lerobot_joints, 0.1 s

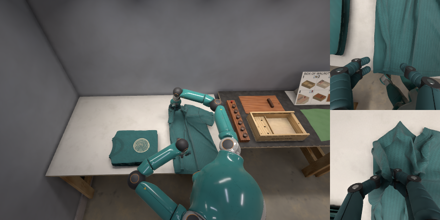R joints 90 79 -60 71 -93 85 -27, 603 -464 92, 13 -7 -99, -75 -66 -5, 0, tips 0 -6 143, 12 7 144, -12 7 144. L joints 113 26 -65 117 -94 91 -24, 327 -104 135, 10 -18 -98, -75 -66 5, 66, tips 0 43 146, 12 -41 147, -12 -40 146. Torso joints 405. Base. Camera 117 369 1201, 37 -53 -76, -82 -57 -1
{"right_j1.pos": 89.7, "right_j2.pos": 78.8, "right_j3.pos": -60.2, "right_j4.pos": 71.4, "right_j5.pos": -93.4, "right_j6.pos": 85.0, "right_j7.pos": -26.7, "right_grip.pos": 0, "right_thumb_x.pos": 0.0, "right_thumb_y.pos": -6.2, "right_thumb_z.pos": 142.7, "right_index_x.pos": 11.5, "right_index_y.pos": 7.0, "right_index_z.pos": 144.4, "right_middle_x.pos": -11.5, "right_middle_y.pos": 7.0, "right_middle_z.pos": 144.5, "left_j1.pos": 113.2, "left_j2.pos": 26.4, "left_j3.pos": -64.7, "left_j4.pos": 116.9, "left_j5.pos": -94.3, "left_j6.pos": 90.8, "left_j7.pos": -23.7, "left_grip.pos": 52, "left_thumb_x.pos": 0.0, "left_thumb_y.pos": 42.5, "left_thumb_z.pos": 145.6, "left_index_x.pos": 11.5, "left_index_y.pos": -41.0, "left_index_z.pos": 146.7, "left_middle_x.pos": -11.5, "left_middle_y.pos": -40.3, "left_middle_z.pos": 146.2, "t1.pos": 404.7, "forward.pos": 0.0, "left.pos": 0.0, "turn_left.pos": 0.0}

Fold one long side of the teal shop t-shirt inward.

{"right_j1.pos": 86.5, "right_j2.pos": 81.6, "right_j3.pos": -59.6, "right_j4.pos": 73.5, "right_j5.pos": -90.9, "right_j6.pos": 83.5, "right_j7.pos": -25.8, "right_grip.pos": 0, "right_thumb_x.pos": 0.0, "right_thumb_y.pos": 19.2, "right_thumb_z.pos": 126.1, "right_index_x.pos": 11.5, "right_index_y.pos": -13.7, "right_index_z.pos": 133.5, "right_middle_x.pos": -11.5, "right_middle_y.pos": -14.0, "right_middle_z.pos": 133.3, "left_j1.pos": 113.2, "left_j2.pos": 26.4, "left_j3.pos": -64.7, "left_j4.pos": 116.8, "left_j5.pos": -94.3, "left_j6.pos": 90.8, "left_j7.pos": -23.7, "left_grip.pos": 52, "left_thumb_x.pos": 0.0, "left_thumb_y.pos": 42.1, "left_thumb_z.pos": 145.5, "left_index_x.pos": 11.5, "left_index_y.pos": -41.3, "left_index_z.pos": 146.7, "left_middle_x.pos": -11.5, "left_middle_y.pos": -39.8, "left_middle_z.pos": 145.9, "t1.pos": 404.7, "forward.pos": 0.1, "left.pos": 0.0, "turn_left.pos": 0.0}
